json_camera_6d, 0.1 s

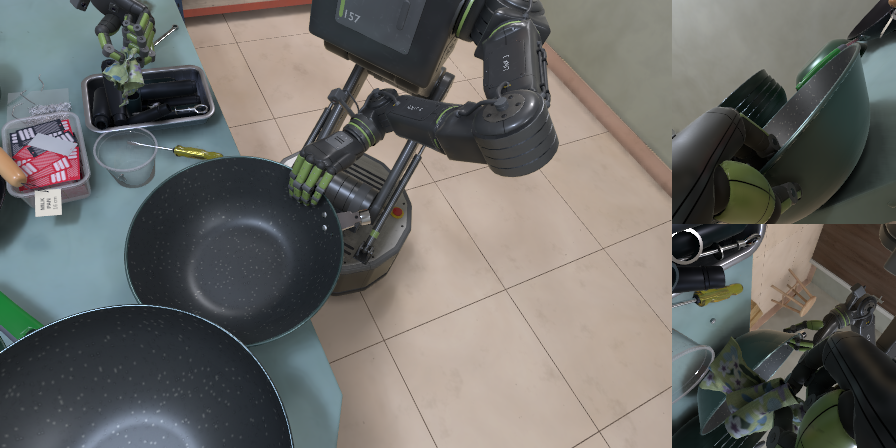R -364 -277 774, 5 96 -27, 86 9 49, 0, tips 18 37 106, 19 51 108, 7 45 62, -10 43 56, -22 42 51. L -67 -56 814, -47 80 38, 56 -6 83, 0, tips 16 -41 124, 22 -53 125, 3 -50 124, -12 -50 121, -27 -56 109. Camera 750, 16 -53 -83
{"right": {"position": [-0.364, -0.277, 0.774], "rotation": [-0.501, 0.258, 0.826, 0.864, 0.094, 0.495], "gripper": 0.000, "thumb": [0.018, 0.037, 0.106], "index": [0.019, 0.051, 0.108], "middle": [0.007, 0.045, 0.062], "ring": [-0.010, 0.043, 0.056], "little": [-0.022, 0.042, 0.051]}, "left": {"position": [-0.067, -0.056, 0.814], "rotation": [-0.685, -0.597, 0.418, 0.558, -0.062, 0.827], "gripper": 0.000, "thumb": [0.016, -0.041, 0.124], "index": [0.022, -0.053, 0.125], "middle": [0.003, -0.050, 0.124], "ring": [-0.012, -0.050, 0.121], "little": [-0.027, -0.056, 0.109]}}

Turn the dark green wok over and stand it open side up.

{"right": {"position": [-0.364, -0.277, 0.774], "rotation": [-0.501, 0.257, 0.826, 0.864, 0.093, 0.495], "gripper": 0.000, "thumb": [0.020, 0.053, 0.097], "index": [0.022, 0.036, 0.097], "middle": [0.007, 0.045, 0.062], "ring": [-0.010, 0.043, 0.056], "little": [-0.021, 0.042, 0.051]}, "left": {"position": [-0.060, -0.048, 0.815], "rotation": [-0.649, -0.617, 0.444, 0.571, -0.010, 0.821], "gripper": 0.000, "thumb": [0.014, -0.076, 0.104], "index": [0.019, -0.031, 0.113], "middle": [0.004, -0.041, 0.119], "ring": [-0.011, -0.047, 0.119], "little": [-0.027, -0.056, 0.109]}}
